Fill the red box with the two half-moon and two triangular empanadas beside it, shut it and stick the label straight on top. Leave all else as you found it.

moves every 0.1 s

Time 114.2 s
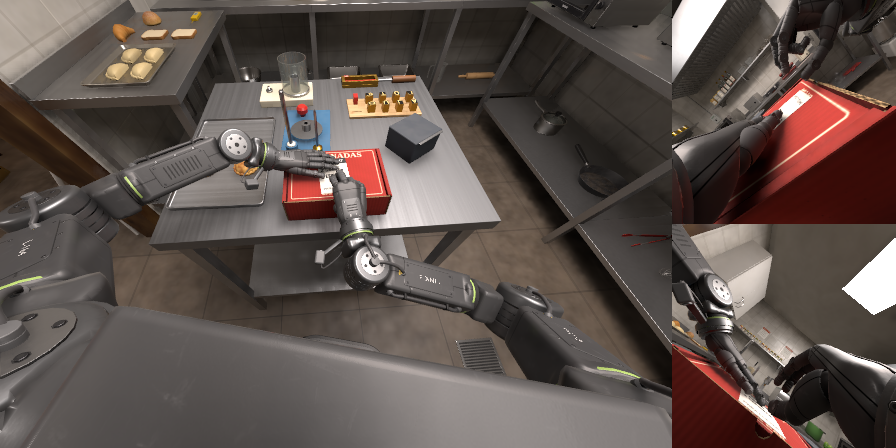C558 R502599333482550585490413549020t512523605i520556606m505555605r491534555l482533550e585611268 L483618354532594510408534480025t547413563i523380582m504371585r485379582l467397572e397577295 E509558

R552479499497494498500t500483500i500516500m500517500e557468487 L498489500i497507507
R559478501494489497500t500482500i500517500m500518500e571451483 L498484497
R562478504491484496500t500484500i500515500m500515500e578434477 L500485486i499503502m497512509r499504504
R563479504489480495500 L501488474i501497497m499510508r500499500
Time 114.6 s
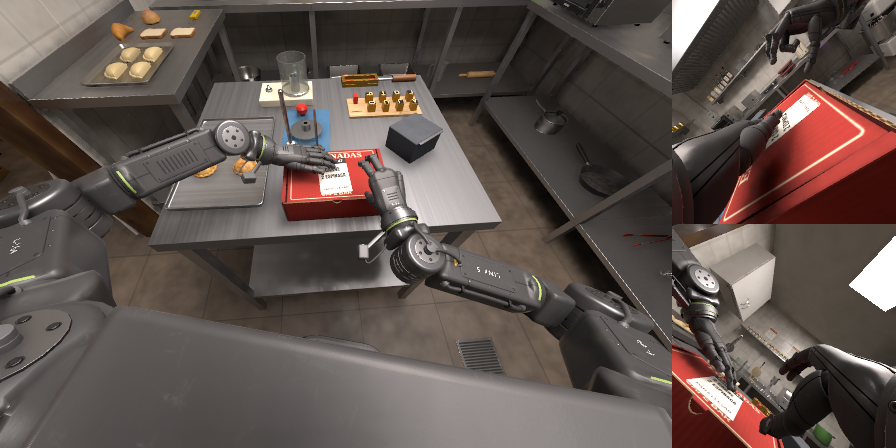C558 R517593333477554581484416552056t512505605i520573606m505574605r491534555l482533550e606598262 L482614353530595508407531478017t547413563i520386588m501380593r484386589l467397572e395574294 E509558

R564480505487478494500 L503495464i502494494m500505504r501493494
R563480505487478494500 L503500461i502494494m500501501r501493493
R555482505489482495500 L503505469i502496496m501497498
R545485504491485497500 L501508481m501495497
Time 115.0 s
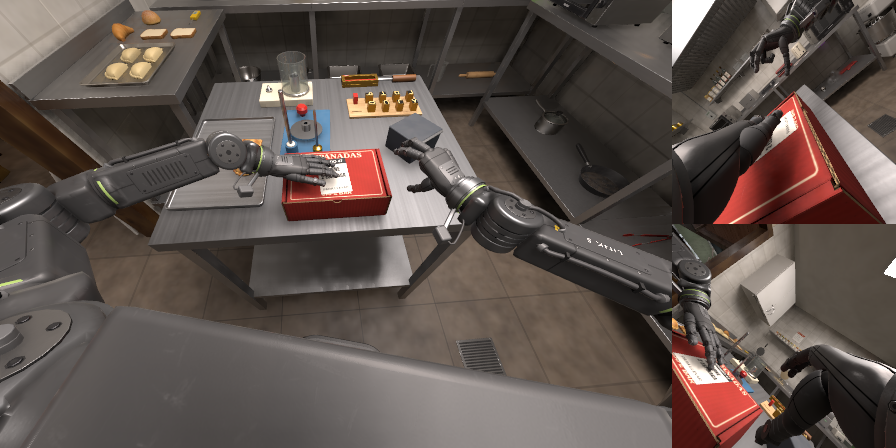C558 R537588335464567565464426557070t512498605i520580606m505580605r491534555l482533550e625572249 L483612343528596508407529477017t547413563i522381583m500385598r485380584l467397572e390572289 E509558

R535489504493488498500 L500509492m502495497r500499499
R530491504494489498500 L500510496m502496496r500499499
R524492503495492498500 L500512497m503496496
R515494501 L500516497m503497497
